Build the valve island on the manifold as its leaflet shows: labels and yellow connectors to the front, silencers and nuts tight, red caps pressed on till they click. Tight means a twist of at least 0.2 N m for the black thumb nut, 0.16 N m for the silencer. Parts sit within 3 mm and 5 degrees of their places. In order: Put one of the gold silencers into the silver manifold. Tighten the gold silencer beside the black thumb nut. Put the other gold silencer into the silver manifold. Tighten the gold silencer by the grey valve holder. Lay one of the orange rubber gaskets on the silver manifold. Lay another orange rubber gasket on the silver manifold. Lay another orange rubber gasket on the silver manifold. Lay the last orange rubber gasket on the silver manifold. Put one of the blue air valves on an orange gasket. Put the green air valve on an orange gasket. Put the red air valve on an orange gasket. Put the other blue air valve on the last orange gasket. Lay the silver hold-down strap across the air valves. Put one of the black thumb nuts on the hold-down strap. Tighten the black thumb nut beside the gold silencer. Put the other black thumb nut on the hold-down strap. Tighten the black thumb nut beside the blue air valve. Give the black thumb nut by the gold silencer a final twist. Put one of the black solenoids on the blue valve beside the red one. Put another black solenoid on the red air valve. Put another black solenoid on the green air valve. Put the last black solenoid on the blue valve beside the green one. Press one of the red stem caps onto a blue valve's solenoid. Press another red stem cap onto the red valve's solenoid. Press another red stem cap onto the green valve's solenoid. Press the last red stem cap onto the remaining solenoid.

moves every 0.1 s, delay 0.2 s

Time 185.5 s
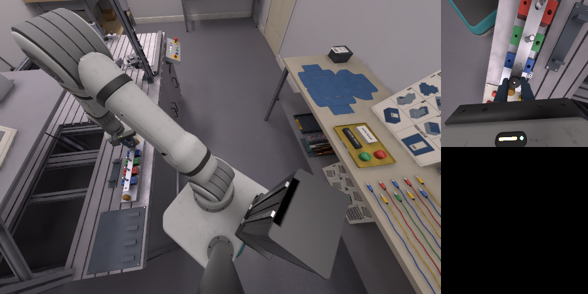C561 R384669347500600501408501460025e435537317

R501499499499557501500
R501499499500557501500
R500499499500556500500
R500499499500556500500
R500499499500556500500
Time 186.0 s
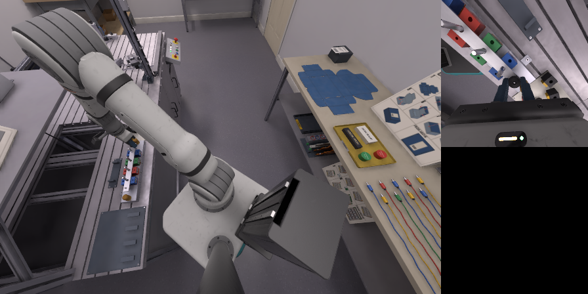C561 R385669347500600501419500558025e435537317

R500499499500556500500
R500499499500554501500
R500499500500543501500
R500499500500529500515
R500499500500514500507
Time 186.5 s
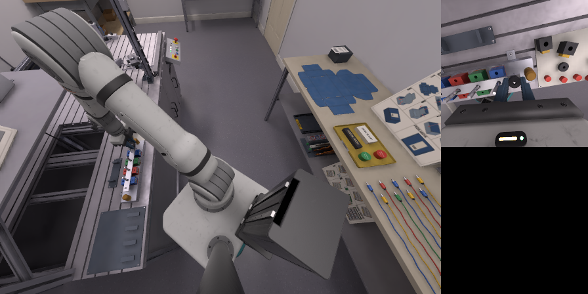C561 R385669346500600501506499600025e435537317

hold
hold
R500500500500500500500
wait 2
R500491500500498500500
R500483502500493500500
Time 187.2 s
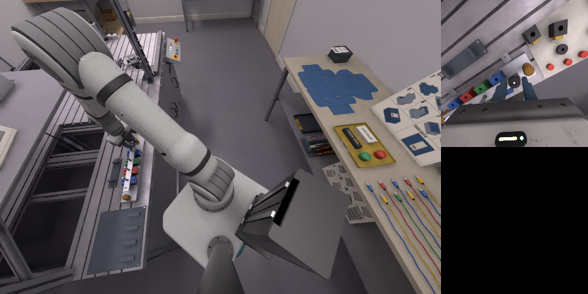C561 R384669347500600501532500595032e435537317

R500482508500477500500
R500488514500460500500
R498495517500450500500
R499500517500447500500
R499503517500447500500
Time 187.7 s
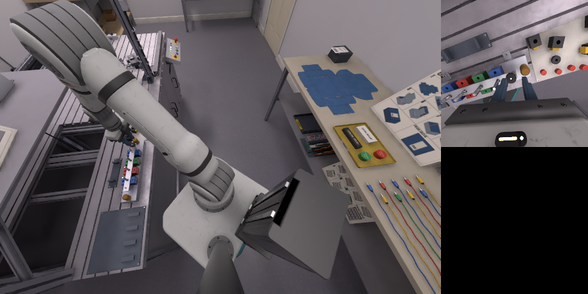C561 R384662350500600501501499600032e438535317

R500505518500447500500
R499506518500447500500
R499506517500447500500
R499507517501447500500
R500508517501447500500
